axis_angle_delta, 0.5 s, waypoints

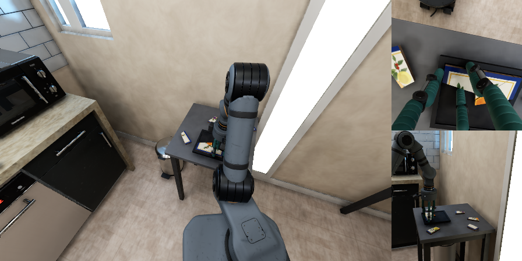R 484 12 861, -1 4 -100, -50 86 4, 48. Base. Camera 19 164 1549, 67 -4 -74, -6 -100 0

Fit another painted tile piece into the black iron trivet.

position: 0.0 0.0 -0.4; rotation: -0.01 0.16 -0.99 0.2; gripper: 5.8
base: 0.0 0.0 0.0
